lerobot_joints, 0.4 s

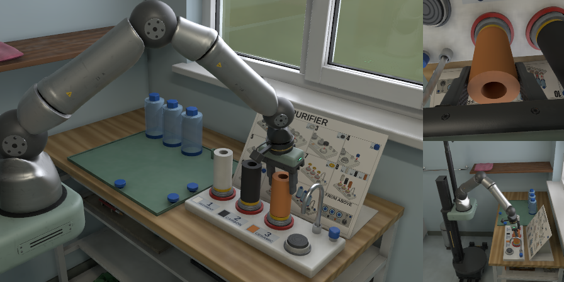R joints 36 46 1 86 11 38 -45, 567 -346 147, 21 0 -98, -2 100 0, 55. Torso joints 574. Base. Camera -341 -938 765, 66 62 -42, 69 -72 2
{"j1.pos": 36.2, "j2.pos": 46.2, "j3.pos": 0.6, "j4.pos": 86.1, "j5.pos": 10.7, "j6.pos": 38.2, "j7.pos": -44.6, "grip.pos": 50, "t1.pos": 574.0, "forward.pos": 0.0, "left.pos": 0.0, "turn_left.pos": 0.0}

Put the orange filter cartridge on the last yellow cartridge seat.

{"j1.pos": 36.1, "j2.pos": 46.4, "j3.pos": 0.6, "j4.pos": 86.2, "j5.pos": 10.7, "j6.pos": 38.0, "j7.pos": -44.6, "grip.pos": 62, "t1.pos": 574.0, "forward.pos": 0.0, "left.pos": -0.1, "turn_left.pos": 0.0}
